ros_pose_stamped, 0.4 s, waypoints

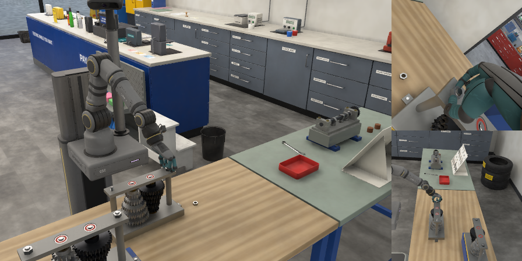R 497 95 1001, -1 1 -100, 99 15 -1, 7, tips 15 25 90, 15 53 91, 6 37 53. Base. Camera 1565 -546 1733, -74 53 -41, 59 81 0
pose: {position: {x: 0.4969, y: 0.0948, z: 1.0011}, orientation: {x: -0.653, y: -0.758, z: 0.000, w: 0.005}}
gripper: {position: 0.0075}
thumb: {thumb_x: 0.0146, thumb_y: 0.0251, thumb_z: 0.0899}
index: {index_x: 0.0150, index_y: 0.0533, index_z: 0.0910}
middle: {middle_x: 0.0057, middle_y: 0.0372, middle_z: 0.0529}
base: {forward: 0.0000, left: 0.0000, turn_left: 0.000}

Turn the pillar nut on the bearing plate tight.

pose: {position: {x: 0.4947, y: 0.0948, z: 1.0000}, orientation: {x: -0.863, y: -0.505, z: 0.001, w: 0.002}}
gripper: {position: 0.0000}
thumb: {thumb_x: 0.0151, thumb_y: 0.0277, thumb_z: 0.0881}
index: {index_x: 0.0159, index_y: 0.0468, index_z: 0.0887}
middle: {middle_x: 0.0057, middle_y: 0.0382, middle_z: 0.0528}
base: {forward: -0.0001, left: -0.0001, turn_left: 0.000}
